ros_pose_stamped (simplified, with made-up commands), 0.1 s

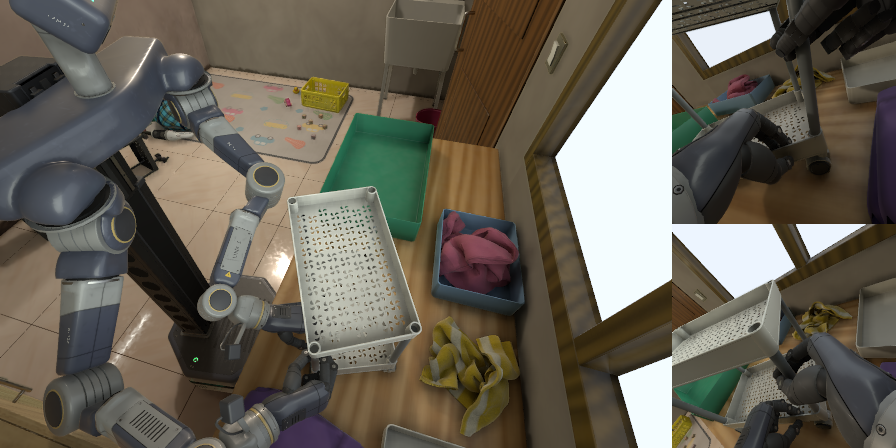R 489 -322 197, -3 94 -34, 100 0 -6, 0, tips 14 46 121, 23 52 125, 6 55 122, -11 43 56, -22 41 51. L 466 -273 63, 40 -18 -90, -88 -34 -32, 0, tips 14 -39 123, 24 -51 125, 4 -52 125, -10 -43 56, -22 -42 51. Base. Camera 547 -509 788, -7 64 -76, 99 12 1
right_pose: {position: {x: 0.4887, y: -0.3221, z: 0.1970}, orientation: {x: -0.590, y: -0.567, z: -0.387, w: 0.425}}
right_gripper: {position: 0.0000}
right_thumb: {thumb_x: 0.0143, thumb_y: 0.0463, thumb_z: 0.1212}
right_index: {index_x: 0.0228, index_y: 0.0516, index_z: 0.1248}
right_middle: {middle_x: 0.0055, middle_y: 0.0546, middle_z: 0.1218}
right_ring: {ring_x: -0.0105, ring_y: 0.0432, ring_z: 0.0556}
right_little: {little_x: -0.0220, little_y: 0.0415, little_z: 0.0510}
left_pose: {position: {x: 0.4662, y: -0.2733, z: 0.0632}, orientation: {x: -0.789, y: 0.573, z: -0.219, w: 0.044}}
left_gripper: {position: 0.0000}
left_thumb: {thumb_x: 0.0142, thumb_y: -0.0392, thumb_z: 0.1233}
left_index: {index_x: 0.0241, index_y: -0.0510, index_z: 0.1249}
left_middle: {middle_x: 0.0042, middle_y: -0.0518, middle_z: 0.1250}
left_ring: {ring_x: -0.0098, ring_y: -0.0430, ring_z: 0.0560}
left_little: {little_x: -0.0217, little_y: -0.0415, little_z: 0.0506}
base: {forward: 0.0000, left: 0.0000, turn_left: 0.000}

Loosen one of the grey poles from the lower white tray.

right_pose: {position: {x: 0.4872, y: -0.3188, z: 0.1971}, orientation: {x: -0.590, y: -0.567, z: -0.387, w: 0.425}}
right_thumb: {thumb_x: 0.0180, thumb_y: 0.0623, thumb_z: 0.1139}
right_index: {index_x: 0.0203, index_y: 0.0399, index_z: 0.1197}
right_middle: {middle_x: 0.0055, middle_y: 0.0506, middle_z: 0.1208}
right_ring: {ring_x: -0.0103, ring_y: 0.0429, ring_z: 0.0556}
right_little: {little_x: -0.0216, little_y: 0.0414, little_z: 0.0510}
left_pose: {position: {x: 0.4661, y: -0.2728, z: 0.0633}, orientation: {x: -0.789, y: 0.572, z: -0.220, w: 0.044}}
left_gripper: {position: 0.0003}
left_thumb: {thumb_x: 0.0164, thumb_y: -0.0654, thumb_z: 0.1111}
left_index: {index_x: 0.0197, index_y: -0.0374, index_z: 0.1185}
left_middle: {middle_x: 0.0052, middle_y: -0.0371, middle_z: 0.1163}
left_ring: {ring_x: -0.0099, ring_y: -0.0428, ring_z: 0.0559}
left_little: {little_x: -0.0211, little_y: -0.0407, little_z: 0.0510}
